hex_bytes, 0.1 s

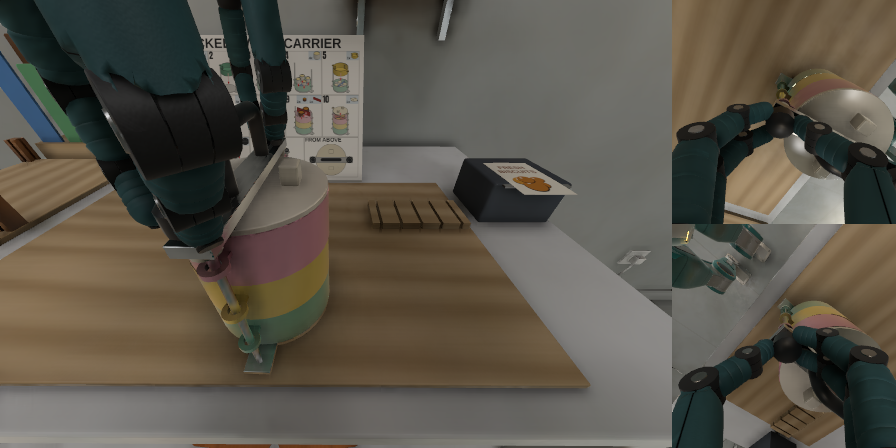R -68 52 85, -1 100 0, -70 0 71, 15, tips 0 -16 145, 12 15 146, -12 17 146. L -63 52 228, 0 100 0, 42 0 -91, 14, tips 0 15 145, 12 -17 146, -12 -16 146. Base. Head 0 37. Camera 234, 0 60 80, 100 0 0

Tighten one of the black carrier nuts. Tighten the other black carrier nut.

800800800800800800FF280076885A800874835800880840800800800800800800FFF8008A785A80077F82D80077283A800800800800800
